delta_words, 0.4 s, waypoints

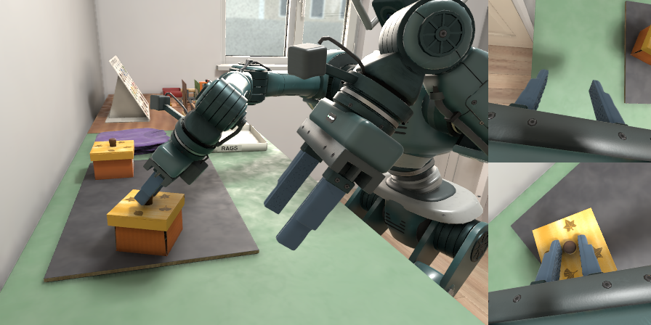R -157 257 548, -61 77 19, 28 -1 96, 25. L 46 172 318, -54 84 -5, -11 -1 99, 60. Base. Camera 1160, 1 34 94, 100 -3 0

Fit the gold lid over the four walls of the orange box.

R right 5 up 12 near 1 tipaway 0 L right 0
